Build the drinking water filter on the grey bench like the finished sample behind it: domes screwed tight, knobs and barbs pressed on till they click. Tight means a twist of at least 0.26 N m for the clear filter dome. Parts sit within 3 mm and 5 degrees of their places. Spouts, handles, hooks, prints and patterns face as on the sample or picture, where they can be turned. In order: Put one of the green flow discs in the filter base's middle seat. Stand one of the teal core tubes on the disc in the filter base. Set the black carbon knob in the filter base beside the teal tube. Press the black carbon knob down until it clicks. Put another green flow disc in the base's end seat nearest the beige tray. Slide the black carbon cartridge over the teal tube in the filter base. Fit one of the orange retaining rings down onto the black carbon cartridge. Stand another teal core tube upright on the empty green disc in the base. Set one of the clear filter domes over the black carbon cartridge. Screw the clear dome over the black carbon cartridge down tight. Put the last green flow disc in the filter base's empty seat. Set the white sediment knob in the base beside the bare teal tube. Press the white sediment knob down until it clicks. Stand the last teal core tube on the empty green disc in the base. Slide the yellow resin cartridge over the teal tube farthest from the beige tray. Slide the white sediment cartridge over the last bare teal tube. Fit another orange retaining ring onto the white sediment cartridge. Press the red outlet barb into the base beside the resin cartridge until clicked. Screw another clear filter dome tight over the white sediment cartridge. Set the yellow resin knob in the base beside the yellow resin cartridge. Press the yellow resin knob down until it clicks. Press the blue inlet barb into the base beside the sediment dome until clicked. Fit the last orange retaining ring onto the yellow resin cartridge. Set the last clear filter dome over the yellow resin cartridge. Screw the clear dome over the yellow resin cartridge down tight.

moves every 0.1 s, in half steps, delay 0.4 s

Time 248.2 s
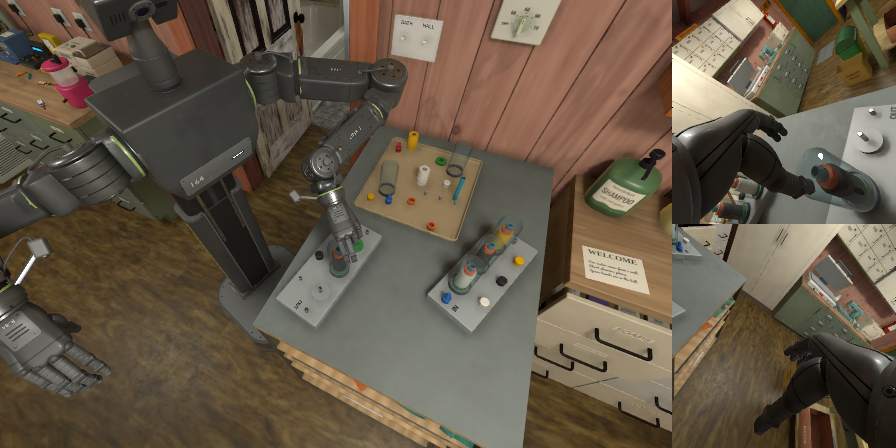C555 R402620280500600500575500434081t513490603i518589604m503590605r489590602l476588586e318605314 L503656344519597486469519593067t519502604i520422605m506423605r492466555l482467550e530607434

L457506474t502495501
L450506490t505494501
L448506513t507495501
L453506530t508497501
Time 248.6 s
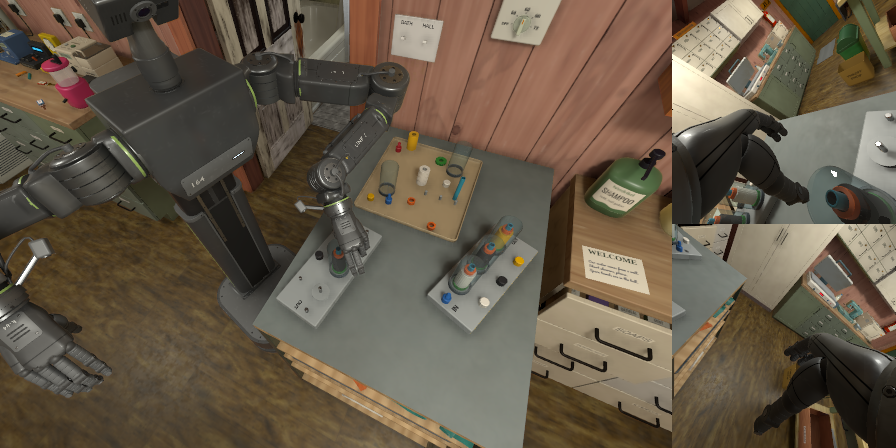C555 R402620279500600500575500434081t513490603i518589604m503590605r489590602l476588586e318605314 L505656336520597487469519593069t509504604i520422605m506423605r492466555l482467550e530606429

L473506544t508498501
L491506549t509500500
L502506539
Lt506504500
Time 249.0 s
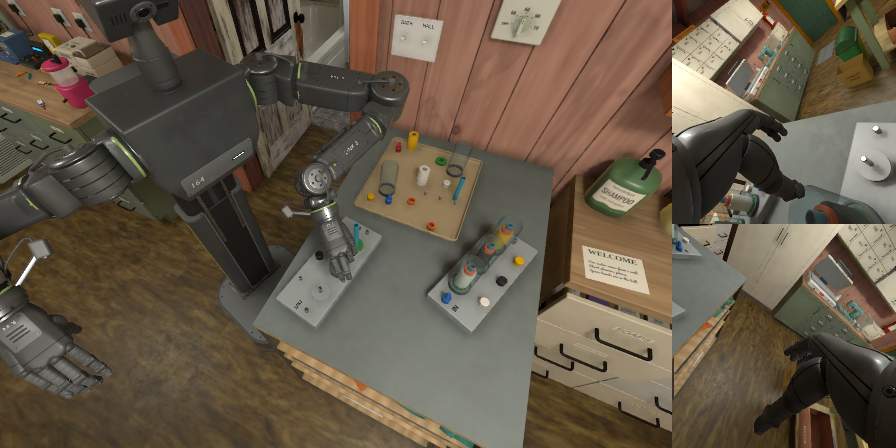C555 R402620279500600500575500434081t513490603i518589604m503590605r489590602l476588586e318605314 L498656334520597486469520593063t508498604i520422605m506423605r492466555l482467550e529608422

Lt504507500
Lt503508500
Lt503507500
Lt503506500
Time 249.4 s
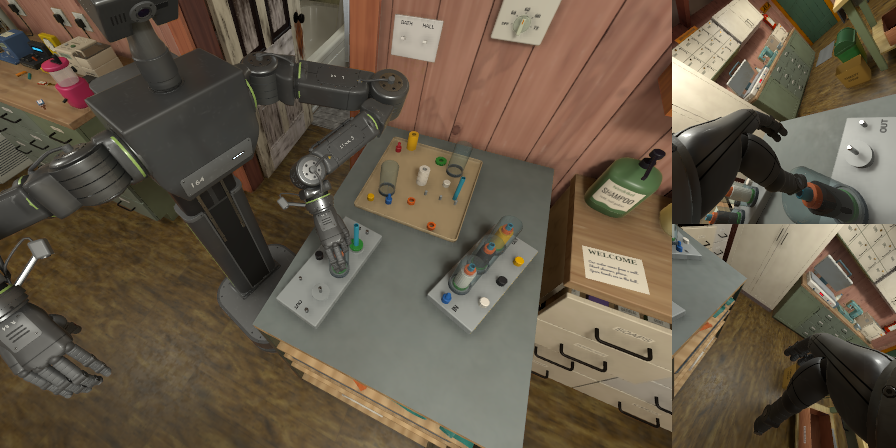C555 R402620279500600500575500434081t513490603i518589604m503590605r489590602l476588586e318605314 L496656340520597486469520593058t515493604i520422605m506423605r492466555l482467550e529609425

Lt503506499
Lt503505499
hold
Lt503503500
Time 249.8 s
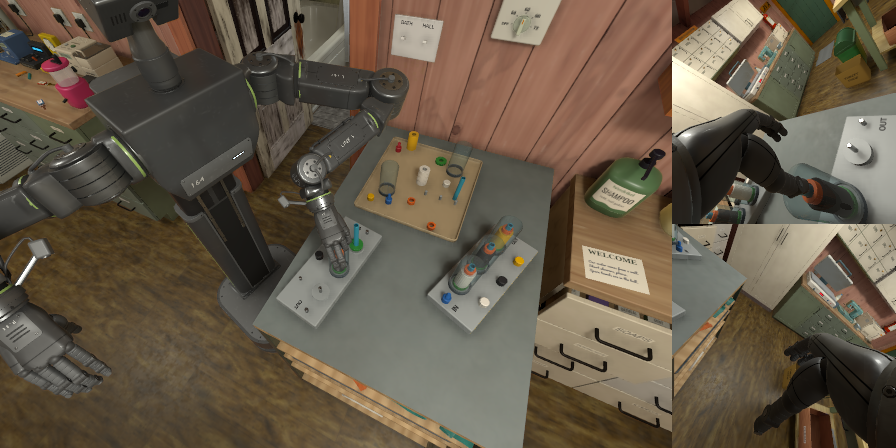C555 R402620279500600500575500434081t513490603i518589604m503590605r489590602l476588586e318605314 L496656341520597486469520593063t514498605i520422605m506423605r492466555l482467550e529609426

hold
hold
Lt503501500
L501506506t503502500i500498500m500498500
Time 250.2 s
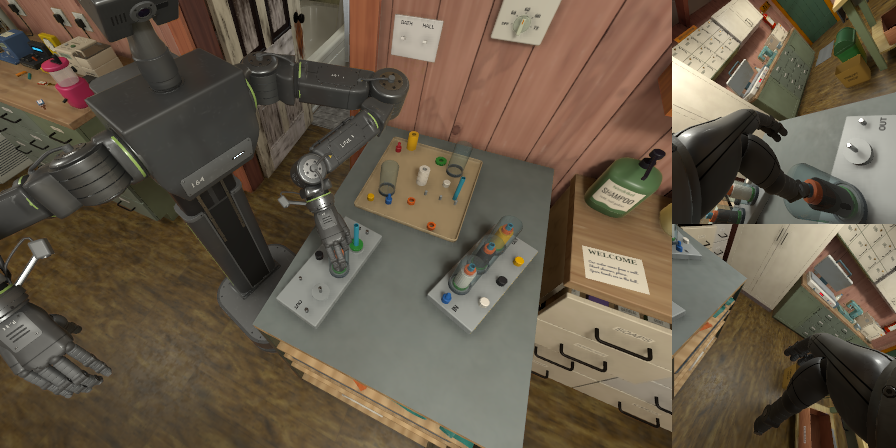C555 R402620279500600500575500434081t513490603i518589604m503590605r489590602l476588586e318605314 L496656341520597486469520593066t513501604i520422605m506423605r492466555l482467550e529609426

L502498508504494505500
L502492513509490512500e501484498
L504490521514484520500t503503500e506468506
L506492529515482526500t499500500e504460512
